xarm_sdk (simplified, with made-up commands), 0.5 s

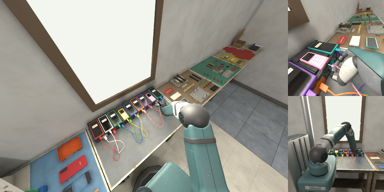R 421 589 60, -20 70 -68, 98 11 -17, 0, tips 19 36 107, 19 56 108, 6 45 63. Base. Head 52 50. Camera -13 234 825, 40 51 -77, 79 -62 0
arm.set_servo_cartesian([420.7, 589.0, 59.6, -166.2, -45.3, 86.6])
arm.set_gripper_position(0)
arm.move_thumb(19.1, 35.9, 106.6)
arm.move_index(18.6, 55.6, 108.1)
arm.move_middle(6.2, 45.5, 62.6)
base.move(0.0, 0.0, 0.0)
head.move(52.0, 50.0)

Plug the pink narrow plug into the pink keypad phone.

arm.set_servo_cartesian([420.6, 591.6, 60.5, -166.1, -44.1, 87.1])
arm.move_thumb(19.7, 41.9, 103.6)
arm.move_index(19.9, 48.9, 104.2)
arm.move_middle(6.3, 45.5, 62.8)
base.move(0.1, 0.0, 0.0)
